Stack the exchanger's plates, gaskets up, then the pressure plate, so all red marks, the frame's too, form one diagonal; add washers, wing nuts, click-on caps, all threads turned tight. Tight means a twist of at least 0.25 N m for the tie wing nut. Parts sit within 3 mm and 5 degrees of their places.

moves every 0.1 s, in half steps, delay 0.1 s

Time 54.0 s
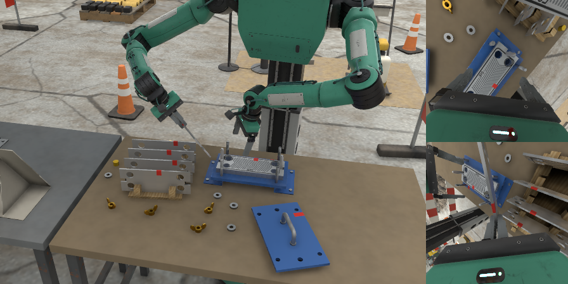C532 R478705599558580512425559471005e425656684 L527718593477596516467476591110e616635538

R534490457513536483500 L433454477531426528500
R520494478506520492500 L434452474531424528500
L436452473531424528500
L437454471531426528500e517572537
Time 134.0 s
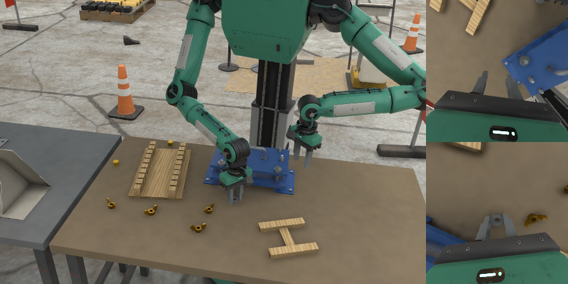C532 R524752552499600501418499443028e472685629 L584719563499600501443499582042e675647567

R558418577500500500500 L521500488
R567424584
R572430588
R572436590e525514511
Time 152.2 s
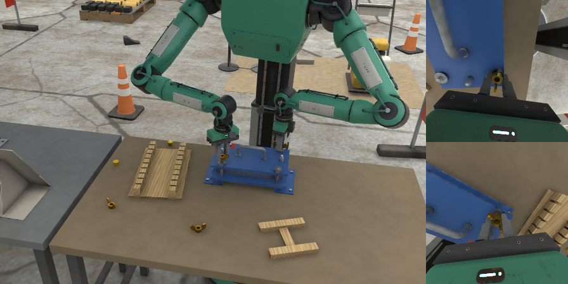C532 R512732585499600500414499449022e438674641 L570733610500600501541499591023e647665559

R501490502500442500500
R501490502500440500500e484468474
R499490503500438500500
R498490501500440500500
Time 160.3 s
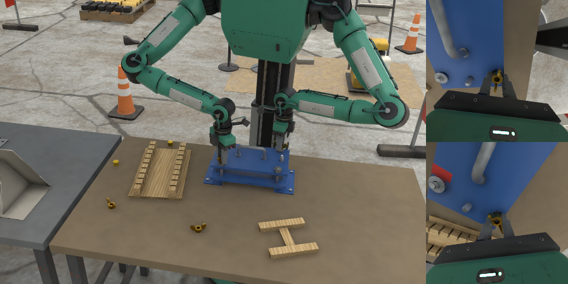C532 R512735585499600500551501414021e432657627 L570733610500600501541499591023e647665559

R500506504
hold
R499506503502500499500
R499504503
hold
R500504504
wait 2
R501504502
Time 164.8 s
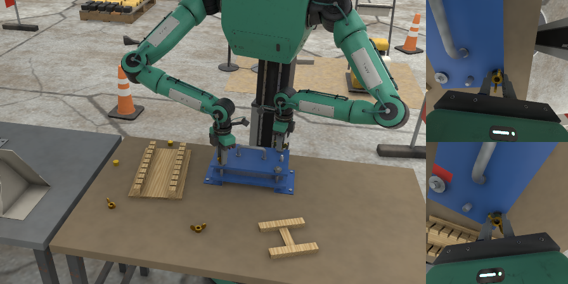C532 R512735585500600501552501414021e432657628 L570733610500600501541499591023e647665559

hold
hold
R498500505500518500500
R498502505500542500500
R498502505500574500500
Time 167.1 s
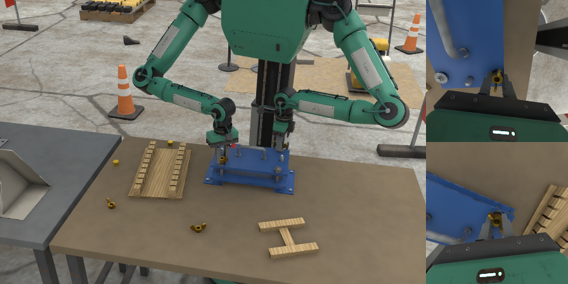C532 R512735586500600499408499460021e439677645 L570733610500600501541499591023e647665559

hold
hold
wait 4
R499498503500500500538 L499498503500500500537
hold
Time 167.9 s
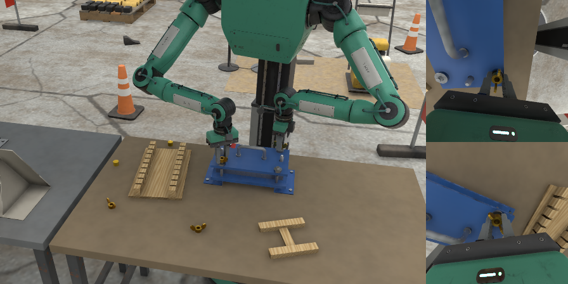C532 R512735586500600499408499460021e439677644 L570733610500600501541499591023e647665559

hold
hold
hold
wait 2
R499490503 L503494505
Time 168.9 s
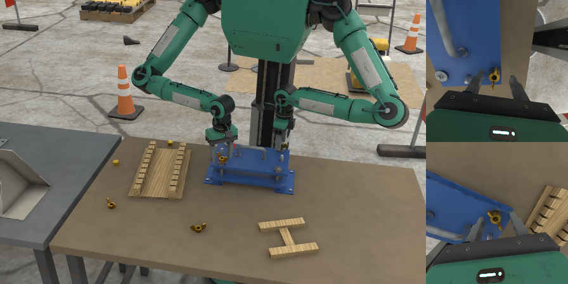C532 R511730584500600499409499458059e438675643 L570730612500600501539499592060e647666560

R496494462500478500500 L478494532500480500500
R490500459500472500500 L480500542500474500500
R478498462500468500500 L491500548500470500500
R465498477500466500500 L508500545500468500500
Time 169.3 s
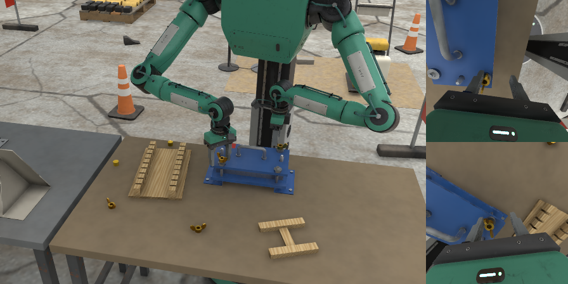C532 R509730577500600499417500444060e439673638 L566729619500600501525499597061e643672563

R458498491498466501500 L524500537500468500500
R462498513498466501500 L535500519500468500500
R474498530501466502500 L538500500500468500500
R492500539501466502500 L530498479500468500500
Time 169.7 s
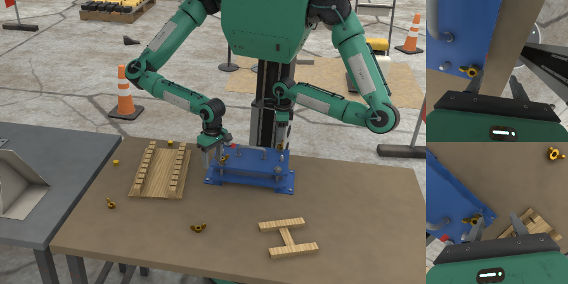C532 R502730576500600499433500425059e434668638 L571729624499600501502499600060e647676570

R513500542500466500500 L518500463500468500500
R533500538500466500500 L499500454500466500500e519478489
R547500527501464502500 L483500453499466498500
R556500507500464500500 L464500459497468499500
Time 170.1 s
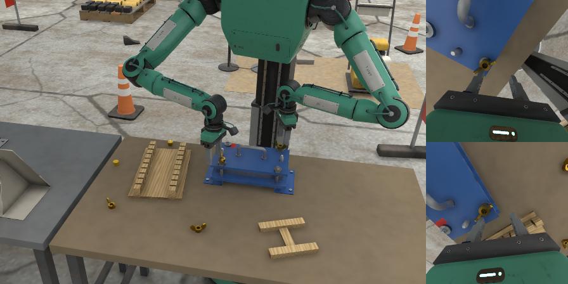C532 R505730583500600499454499411059e431666640 L573730617499600502479498598060e655672571

R558498487502466499500 L450500472498468501500
R549498468502466499500 L442500494498468501500
R534498458500466500500 L445498514500468500500
R510498456499466498500 L460498532500468500500
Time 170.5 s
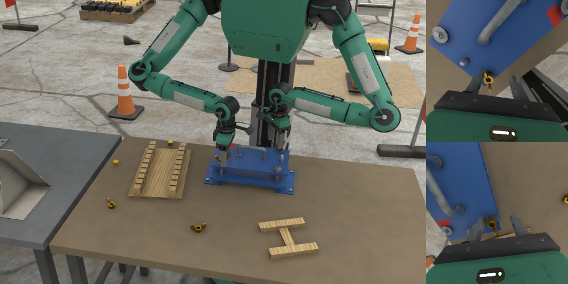C532 R516730579500600500478500403060e438667631 L563730613500600501456499590060e649676571

R492498459499466498500e505472467 L476498544498468501500
R475498470498466501500 L497500546499468503500
R465498485498466501500 L516500539501468502500
R462498509498466501500 L532500522500468500500
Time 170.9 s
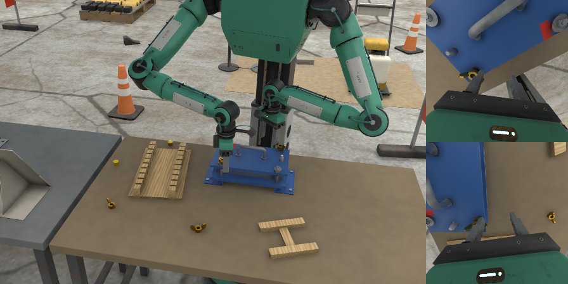C532 R514731572500600501502501400060e439662625 L560730620499600501436499577060e643684578

R466498527498466501500 L540500506500468500500
R483500543500466500500 L536500483500468500500e550476503
R499500551500466500500 L531500466500468500500
R520500553501464502500 L515498451500468500500
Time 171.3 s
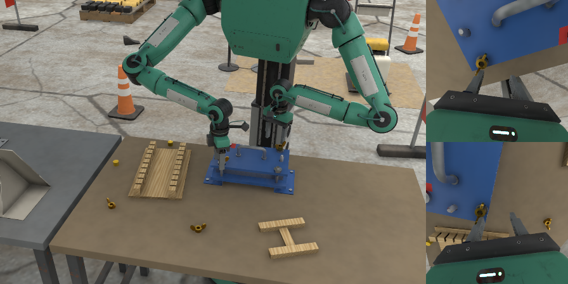C532 R509730577500600500527500404059e434658627 L567730619499600501420499560059e652683583

R539500546501464502500 L499498445499468498500
R555500528502466499500 L479500450499468498500
R557500509502466499500 L461500459498468501500
R552500489500466500500 L452500478498468501500
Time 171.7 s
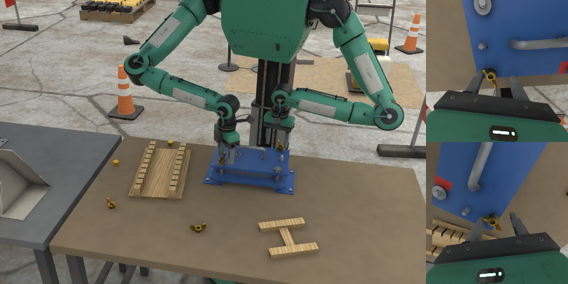C532 R517731584500600500550501414060e435658626 L565730609500600501408499540060e655680582

R540498473500468500500 L450498497498468501500
R522498466500470500500 L458498515500472500500e457532517
R505498469500472500500 L469498528500474500500e465528520
R497498479499480498500 L482500528500480500500
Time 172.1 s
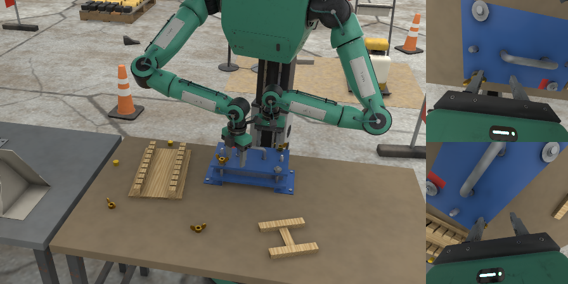C532 R524731579499600501569501428060e442657618 L556730608500600501402500519060e647686585

R494496487499488498500 L494500520499488503500
R496498495 L500498513499494503500
L502498508500498500500
hold
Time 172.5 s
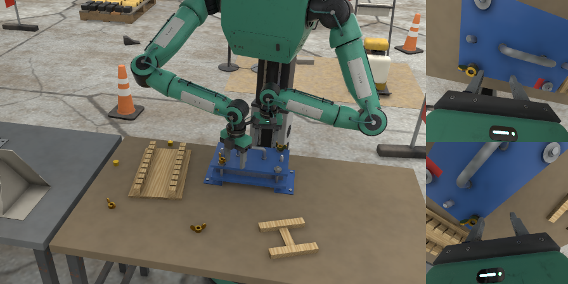C532 R523731576500600501575501433059e443655616 L555730611499600500401499510060e645689588

hold
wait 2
R496498500 L502498508
R489498494 L505500515
R474498492498500501500 L514500525
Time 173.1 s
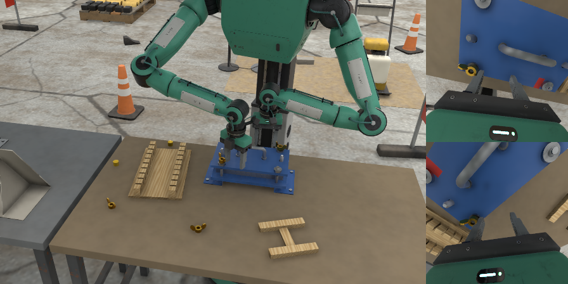C532 R523731576500600501575501433059e443655616 L555730612499600500401499511060e644689589

R463498495 L522500529
R457498507 L535498523
R459498521 L544500510
R470500536 L546500490
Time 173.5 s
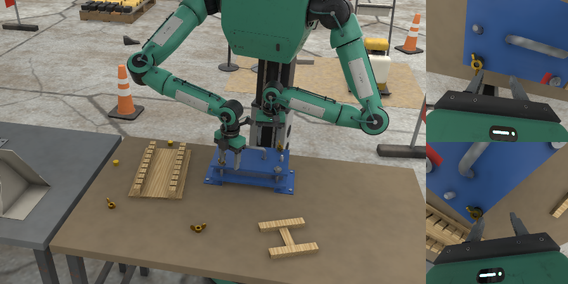C532 R517731575500600501574501433059e438654619 L559730616499600501401499511060e649689591

R482500546 L539500475
R498502549 L522500461e525472473
R519502546 L501500453
R534506540 L478500457
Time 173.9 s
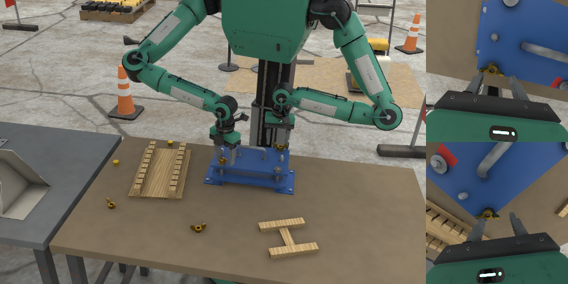C532 R515730581500600499574499433057e434654623 L567730612499600501401499510060e657683589

R544508533 L462498471
R549508519 L455496494
R550510503 L455496512
R527500468 L462496528
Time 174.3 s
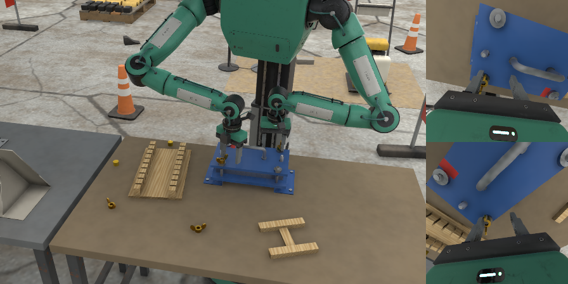C532 R521731584498600500575501434060e439656620 L561731605500600501401500510061e652684585

R505500454 L471498538
R481500454 L490500544
R463500468 L509500549e503506516
R454498490 L530500541
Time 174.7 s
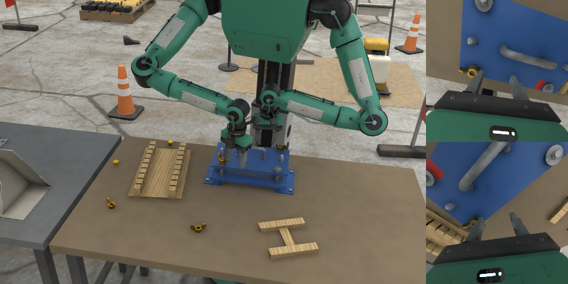C532 R523731576499600501575501433060e442656617 L555731611500600500401499511060e645689589

R455498512 L543500526
R463498530 L546500505
R475500540 L544500486
R487500543e481494516 L534500473
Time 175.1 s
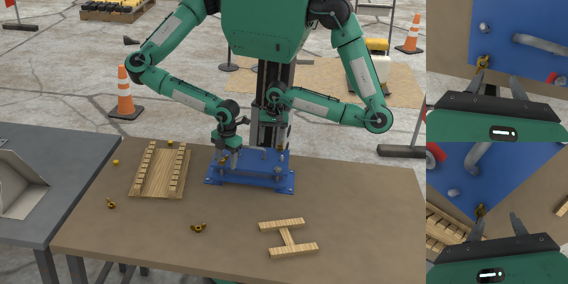C532 R515731577500600500574500433058e436654621 L563731616499600500401499511059e652687590

R503500540 L519500469
R509500529 L509500476
R508502523 L504502485
R504508518 L507508492
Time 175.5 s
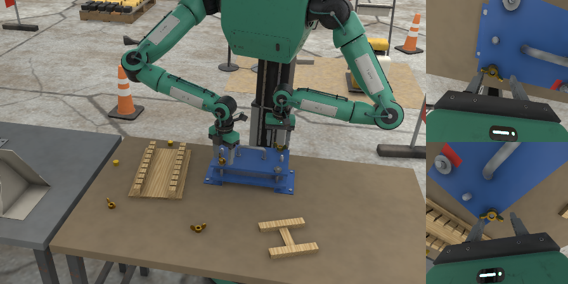C532 R513731583499600500575500433059e433654624 L567731611499600501401499510060e658682588

R499514518 L511514495
R498516514 L512516497
R496512511 L509510500
L505504502
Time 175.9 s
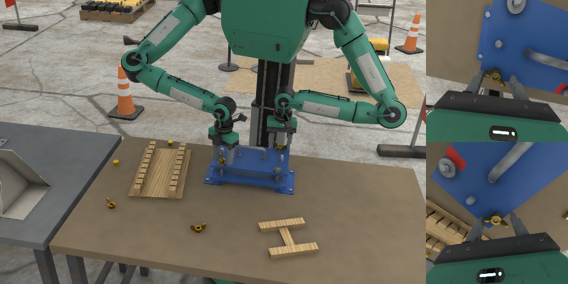C532 R513734586499600501575501433059e433655626 L569733610499600501401499510060e660681588

hold
hold
R501498502500500500460 L499500503500500500460
R501498502500500500460 L499500503500500500460
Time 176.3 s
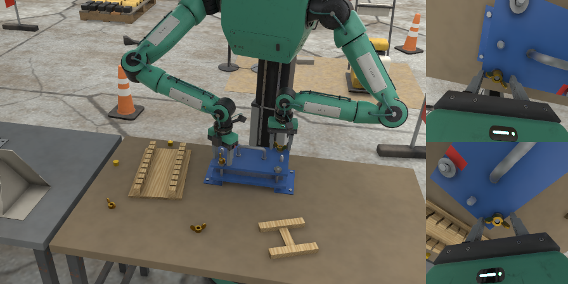C532 R512735586500600501575501433059e432655626 L570734610499600501401499510060e661680588

R500498500500500500460 L501498502500500500460
R505498491497500499465 L500498500500500500469
hold
hold
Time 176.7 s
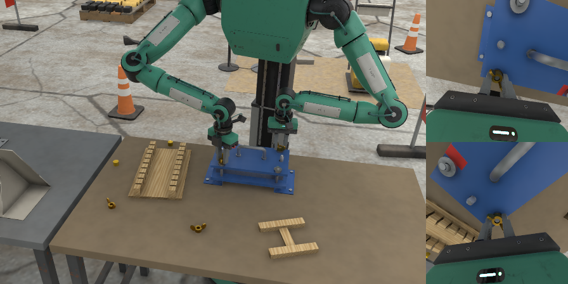C532 R512734586499600501575501434023e432655626 L570734610500600501401500510023e661681588

hold
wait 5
R501500502500518500500 L498498501498516501500
R501500502500536500500 L498498501498536501500
R502500504500558500500 L498498501498558501500e491482460
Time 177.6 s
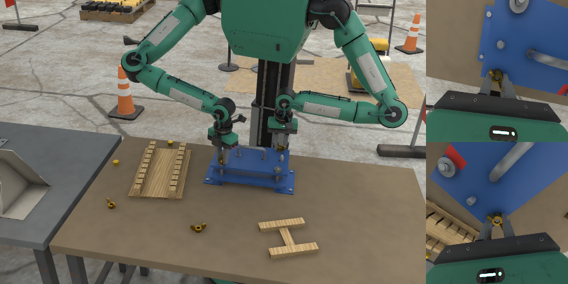C532 R512734586499600500572501431023e432656626 L570734610500600501401500513023e660681588

R502500504499572498500 L498498501500572500500
R502500504499582498500 L499498503500582500500
R502500504499582498500 L499498503500582500500
R502500504499584498500 L499498503500584500500e482476451
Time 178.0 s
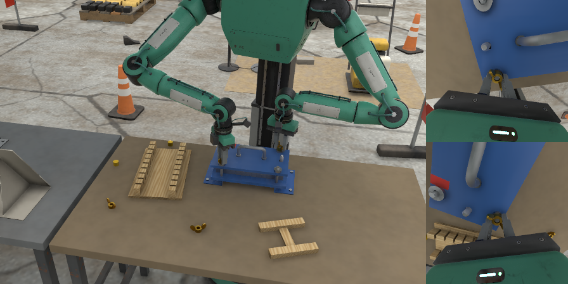C532 R512735586499600500534500406023e433661631 L570734610500600501418499557023e658677580

R502500504499580498500 L499498503500580500500
R502500504501564497500 L499498503501562502500
R503500505502544499500 L499498503501544502500
R503500505502534499500 L499498503500534500500
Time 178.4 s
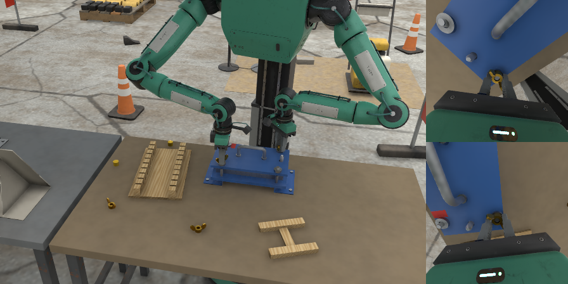C532 R512735586500600499483499401023e435667636 L570734610500600501456499590023e655673572

R503500505500530500500 L499498503500530500500
R503500505499530498500 L499498503500530500500
R503500505499532498500 L499498503500530500500
R503500505500532500500 L499498503500530500500
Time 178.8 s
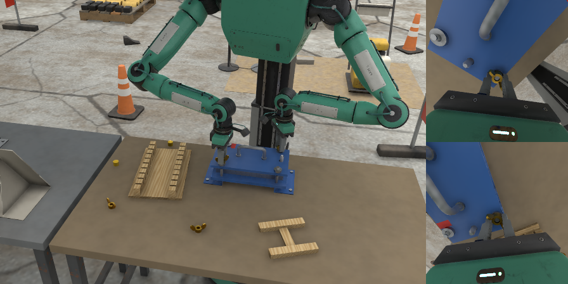C532 R512735586499600499464499407023e436670638 L570734610500600501476499597023e654671570

R503500505500532500500 L499498503500530500500
R503500505499532498500 L499498503501530502500
R503500505499532498500 L499498503501532502500e488488479
R503500505501532497500e505510506 L499498503500532500500
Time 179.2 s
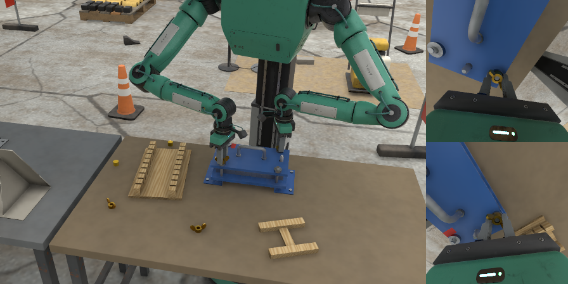C532 R512735586499600499447499416023e437672640 L570734610500600501494499600023e653670567

R499498503500498500500 L499498503500498500500
hold
R501498502
hold
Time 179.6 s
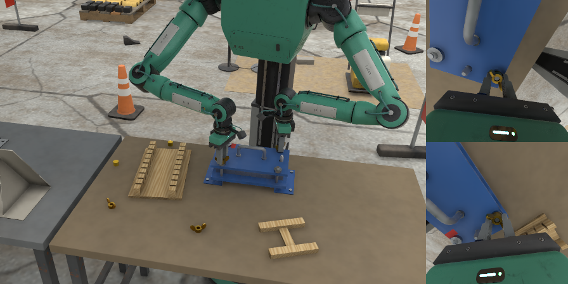C532 R512735586499600499445499417023e437672640 L570734610500600501499499600023e652670566

hold
L501498502500514500500
L502498504500534500500
L501498502500556500500
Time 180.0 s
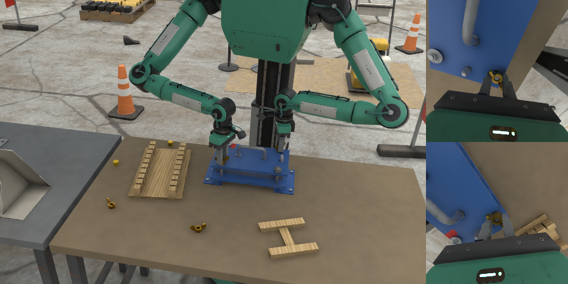C532 R512735586499600499445499417023e437672640 L570734610500600501505499600023e652669566

L500498504500570500500
R501498502500500500500 L501498502500498500500
L502498504500478500493
L502498504500496500493
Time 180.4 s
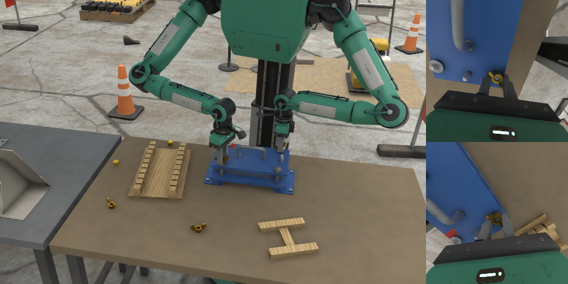C532 R512735586499600500445499417023e437672640 L570734610500600501512498599024e651668564

hold
hold
R501498502500502500515 L499498503500504500514
hold
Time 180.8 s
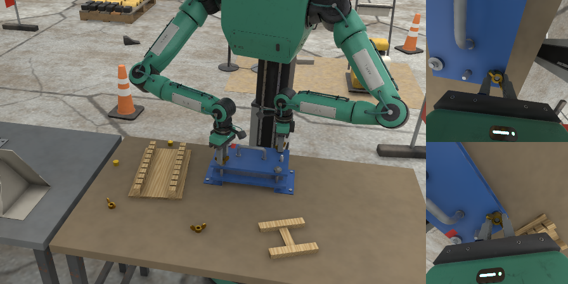C532 R512735586499600500445499416025e437672640 L570734610500600501515499599024e651669565

hold
L501500502
hold
R499498503 L501498502
R499496503
